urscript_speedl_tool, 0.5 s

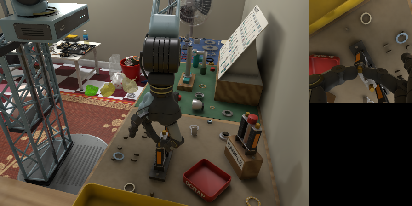R 19 477 523, 0 100 0, -69 0 72, 8, tips 0 -17 158, 30 95 176, 0 14 160, -30 94 176. Base. Camera 1359, 0 54 84, 100 0 0

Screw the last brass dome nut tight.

speedl(in_tool([0.002, -0.002, -0.001, 0.00, 0.00, -1.55]), a=5)
rq_move(234)
set_thumb([0.000, -0.002, 0.000])
set_index([0.000, 0.037, -0.020])
set_middle([0.000, 0.002, 0.000])
set_ring([0.000, 0.037, -0.020])
set_base([0.000, 0.000, 0.000])
